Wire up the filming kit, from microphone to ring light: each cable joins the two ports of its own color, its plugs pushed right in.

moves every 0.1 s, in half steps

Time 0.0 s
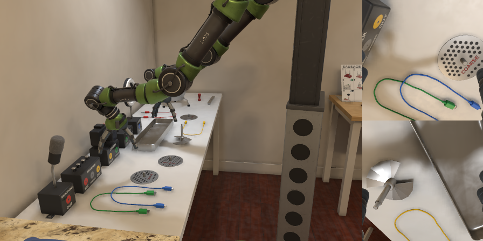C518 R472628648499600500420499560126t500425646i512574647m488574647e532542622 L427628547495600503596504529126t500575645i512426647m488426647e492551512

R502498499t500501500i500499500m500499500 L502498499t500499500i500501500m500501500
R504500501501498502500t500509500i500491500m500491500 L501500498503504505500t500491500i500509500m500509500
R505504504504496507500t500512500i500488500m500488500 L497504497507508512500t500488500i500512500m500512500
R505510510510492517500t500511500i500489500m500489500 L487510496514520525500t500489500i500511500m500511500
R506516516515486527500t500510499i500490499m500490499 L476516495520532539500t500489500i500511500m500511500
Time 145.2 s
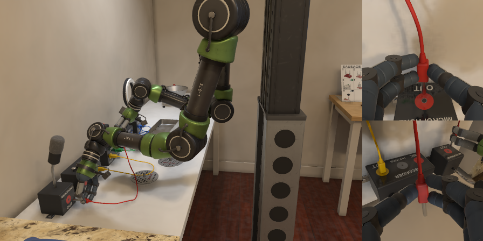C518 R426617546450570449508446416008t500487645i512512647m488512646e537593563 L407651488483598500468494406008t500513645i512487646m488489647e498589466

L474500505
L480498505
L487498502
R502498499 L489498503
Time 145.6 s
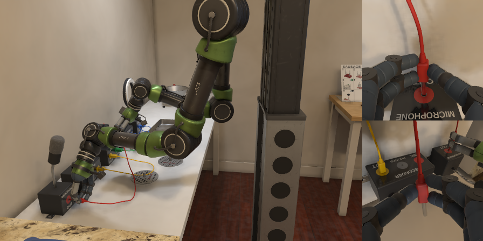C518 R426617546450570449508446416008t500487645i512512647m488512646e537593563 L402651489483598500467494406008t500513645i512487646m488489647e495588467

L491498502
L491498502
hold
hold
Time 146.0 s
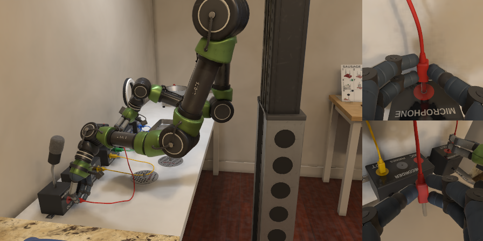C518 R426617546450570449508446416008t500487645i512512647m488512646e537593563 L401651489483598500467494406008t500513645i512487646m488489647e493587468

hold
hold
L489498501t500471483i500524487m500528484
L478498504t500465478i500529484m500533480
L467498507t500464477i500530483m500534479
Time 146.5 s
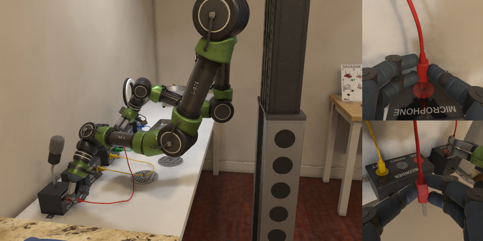C518 R426617546450570449508446416008t500487645i512512647m488512646e537593563 L400651489483599500467494406007t500513645i512487646m488489647e492587468

L462496508t500464477
L462494508
L460492509502500501500
L458492509t500463473i500530484m500532481
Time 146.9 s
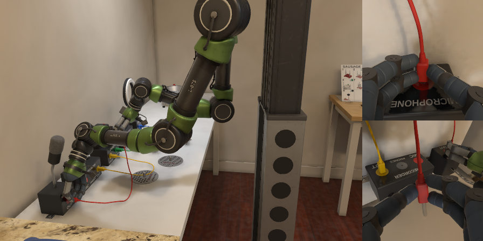C518 R426616546450570449508446416008t500487645i512512647m488512646e537593563 L395651490484599500467495406007t500512645i512487646m488489647e487585470

L462492508
L469492507
L473492507
L486494504
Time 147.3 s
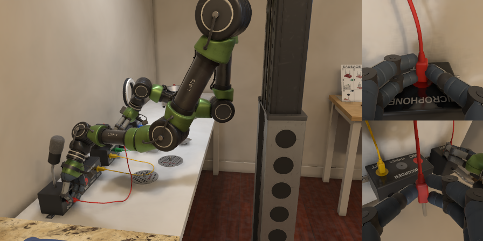C518 R426616546450570449508446416008t500487645i512512647m488512646e537593563 L394651490485599500467495406007t500511644i512486646m488489647e485583471

L501496502
L504498501
hold
hold
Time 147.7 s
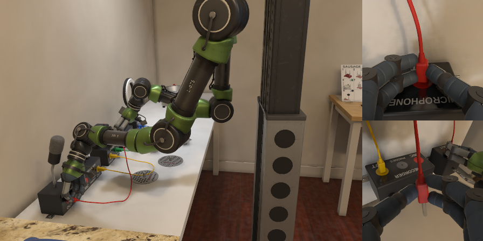C518 R425617546450570449508446416008t500487645i512512647m488512646e537593563 L395651490484599501467495406007t500511644i512486646m488489647e487584470

hold
hold
L500498500t500480489i500516493m500518492
L502498501t500499500i500501500m500501500
Lt500501500i500499500m500499500
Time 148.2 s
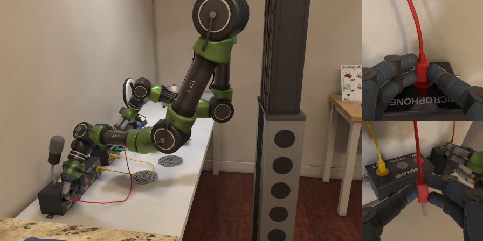C518 R426617546450570449508446416008t500487645i512512647m488512646e537593563 L395651490483599501467495406008t500512644i512486646m488488647e487585470

R501500498 L504498499t500502500i500497500m500497500
R502506494501500498500 L509492496t500503500i500497500m500497500
R500516485502500492500 L521480492499500502500t500508500i500492500m500490499
R502538465508502481500 L538462476498502506500t500511500m500490499
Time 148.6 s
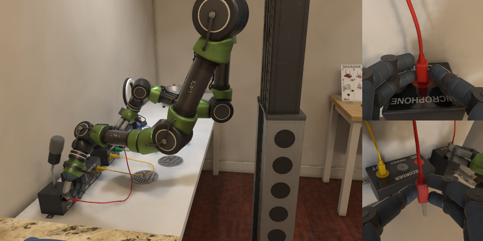C518 R425618545451572450507446416008t500487645i512512647m488512646e537593563 L396650490483599501467495406020t500518645i512480647m488482647e489585470

R500564444513504468500 L557448456497506510500t500508501m500492500
R503588420523508457500 L567436422493510517500
R501600404533510451500 L573430394489514524500m500499500
R500598402539512453500 L569428370482518532500
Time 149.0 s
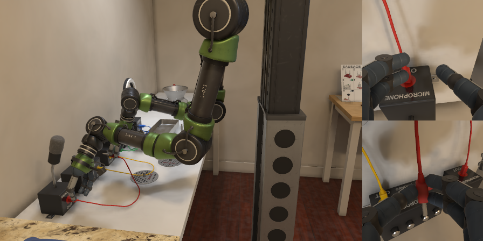C518 R426630536464584458495454412008t500487645i512512647m488512646e528593561 L404642481476597499464490407031t500525645i512477647m488476647e503591462

R498588408543510459500 L566426359477522537500
R493574419543510469500 L563422356470524539500
R483562430541508474500 L564416358465528540500
R468554445534506483500 L566410367460530538500
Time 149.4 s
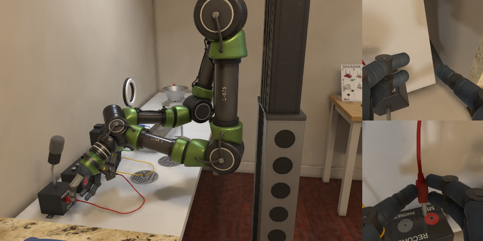C518 R425643523480596480483477404008t500487645i512512647m488512646e512589552 L413630459457590491457471415031t500525645i512476647m488477646e526593452

R455548460529506488500 L566408382458530536500
R450540477521504492500 L556422410462526529500
R454530493 L543442440471520521500
R467518499 L526466468
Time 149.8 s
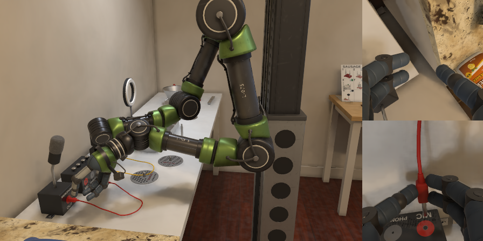C518 R417650518486599494479491403008t500487645i512512647m488512646e499583543 L422617443441578481452447430031t500525645i512476647m488477646e547590448

hold
hold
R499500502
hold
hold
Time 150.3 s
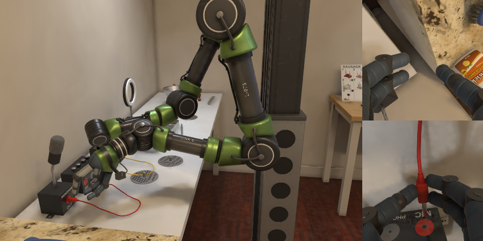C518 R415651518486599494479492403008t500487645i512512647m488512646e496581542 L423616441439577480452444432031t500525645i512476647m488477646e550589448

hold
hold
hold
L503500503
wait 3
R492498506t500522490i500477488m500480490
R482498511t500523488i500476487m500478489
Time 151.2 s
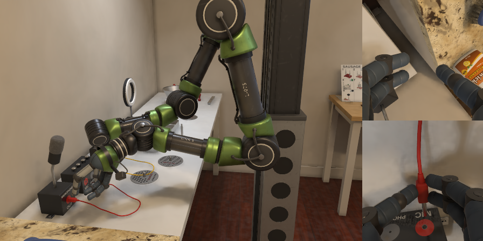C518 R415651519486599494479492403008t500487645i512512647m488512646e496581542 L423616442439577480452445432031t500525645i512476647m488477646e550589448

R471498512t500524488
R469498512i500476487
R472498509
R481498507
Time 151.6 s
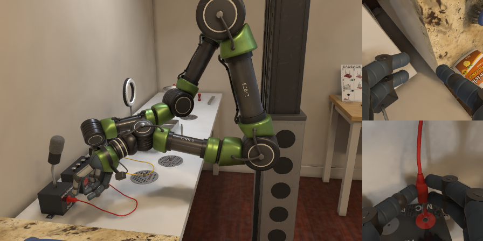C518 R411651520486599494479492403008t500487645i512511646m488512646e492579542 L423616442439577480452445432031t500525645i512476647m488477646e550589448

R486498504
R491498504
R491498504
R493498504
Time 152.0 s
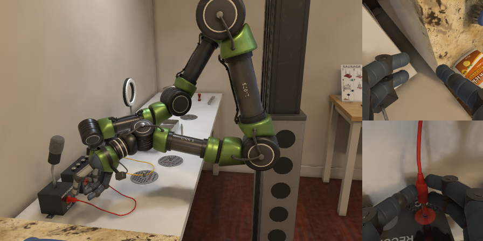C518 R409651521486599494479492403008t500487645i512511646m488512646e490578541 L423616442439577480452445432031t500525645i512476647m488477646e550589448

hold
hold
hold
hold
R489498503t500533480i500469482m500471484
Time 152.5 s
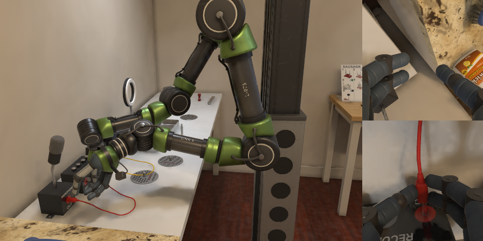C518 R408651521486599494479492403007t500487645i512511646m488512646e489577541 L423616442439577480452445432031t500525645i512476647m488477646e550589448

R477498506t500535477i500468480m500470482
R466496509i500467480m500469482
R464496508t500535477
R460494509
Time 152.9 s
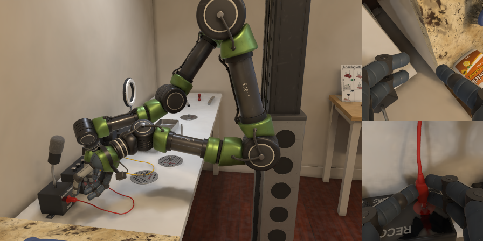C518 R404651522487599494479492403007t500487644i512511646m488512646e485574541 L423616442439577480452444432031t500525645i512476647m488477646e550589448

R462494510
R460492509t500537474i500469482m500470483 L499498502
R462492508
R471492506
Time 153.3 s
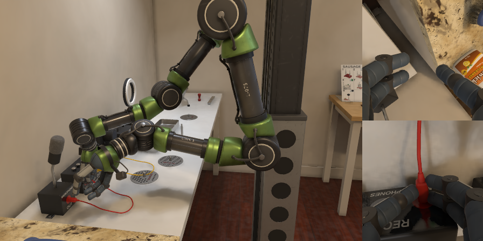C518 R401651522488599494479492402007t500488644i512512646m488512646e481571540 L423616442439577480452444432031t500525645i512476647m488477646e550589448

R476492505
R489494503
R502496501
R504498499
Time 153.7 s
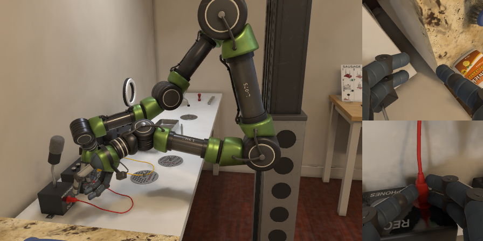C518 R401651522487599494479492402007t500488644i512512646m488512646e481571540 L423616442439577480452444432031t500525645i512476647m488477646e550589448

R504498499
hold
hold
hold
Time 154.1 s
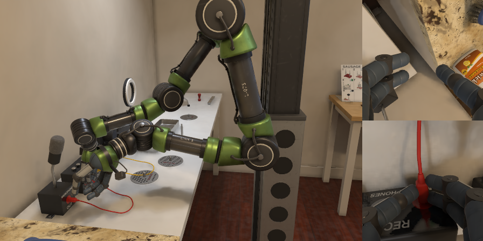C518 R401651522486599494479492403007t500488644i512512646m488512646e483573540 L423616442439577480452445432031t500525645i512476647m488477646e550589448

hold
Rt500529483i500476488m500477489
R502498501t500511496i500491497m500492497
R504498501t500499500i500501500m500501500
Rt500498500i500502500m500502500
Rt500497500i500503500m500503500
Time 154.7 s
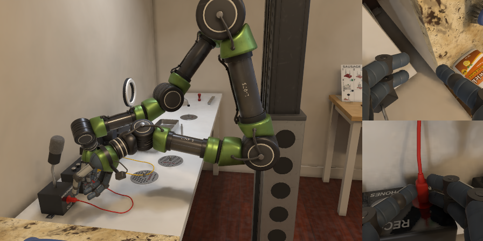C518 R401651522486599494479491403012t500485645i512514647m488514646e483573540 L423616442439577480452445432031t500525645i512476647m488477646e550589448

Rt500497499i500504499m500504499
Rt500490500i500509500m500510500
Rt500491500m500508500
Rt500494501
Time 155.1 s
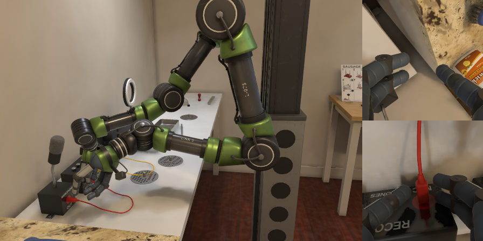C518 R402651522486599494479492403028t500476645i512522647m488522646e483573540 L423616442439577480452445432031t500525645i512476647m488477646e550589448

hold
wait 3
R506494500 L501496502498502499500
R515486498499498502500 L503492503
R531472493 L503486505496506501500
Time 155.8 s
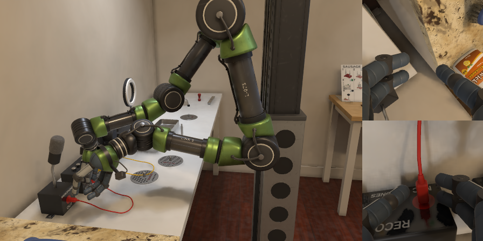C518 R402651522486599494479491403030t500476645i512523647m488523646e484574540 L423616442439577480451444433031t500525645i512476647m488477646e550589448

R550460487498496506500 L505478506494510500500
R569450478495492511500 L506472508492514500500
R585446473491488518500 L506464508489516501500
R597444466486482527500 L505458510489516501500
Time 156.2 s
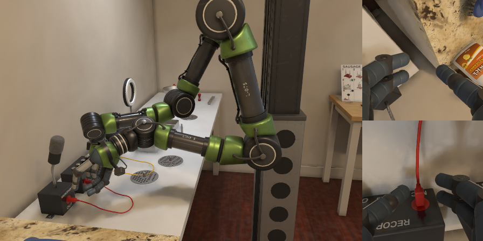C518 R410644519481598492483489402030t500476645i512523647m488523646e496582543 L423612443438576481447442438031t500525645i512476647m488477646e552589447

R603442461482476534500 L505456510487518502500
R602442459477470543500 L505454510487518502500
R596440457473468548500 L506456508487516502500
R588438455473466550500 L506460508489514503500
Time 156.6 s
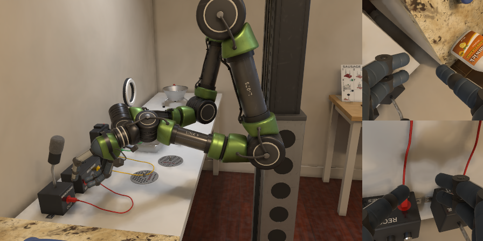C518 R425636513464591478500477403030t500476645i512523647m488523646e519591552 L424606444436575482442438447031t500525645i512476647m488477646e554588447

R578436454471466550500 L504462507489514503500
R562444460476472541500 L503472505
R544456471480478532500 L503478503493508502500
R526472483
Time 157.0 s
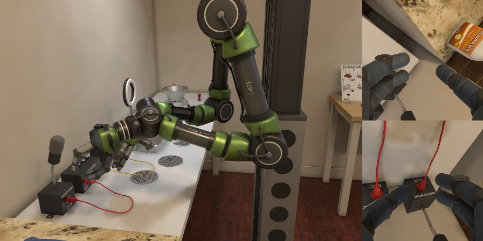C518 R435627506450577460522467408030t500476645i512523647m488523646e536593561 L424601445434573482440435454031t500525645i512476647m488477646e555588447

L502494501
hold
R502498499
hold
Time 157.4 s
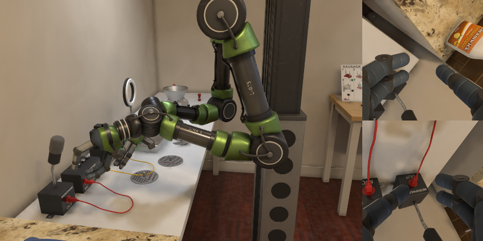C518 R436625505448574457526465410030t500476645i512523647m488523646e538593563 L424600445434573482440434455031t500525645i512476647m488477646e555587447

hold
hold
hold
hold
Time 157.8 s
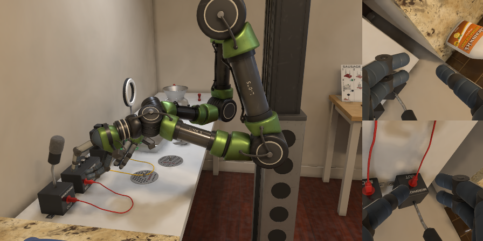C518 R436625505448574457526465410030t500476645i512523647m488523646e538593563 L424600445434573482440434455031t500525645i512476647m488477646e555587447

hold
hold
hold
hold
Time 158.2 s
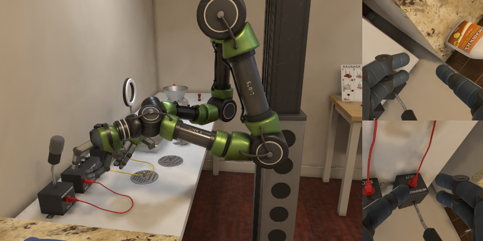C518 R436625505448574457526465410030t500476645i512523647m488523646e538593563 L424600445434573482440434455031t500525645i512476647m488477646e555587447

done
